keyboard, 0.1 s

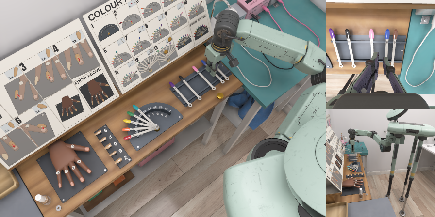R 196 975 603, -1 100 0, 79 0 62, 10. Base. Camera 1048, 1 91 41, 100 -1 0

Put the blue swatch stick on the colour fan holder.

> d3 f8 w2
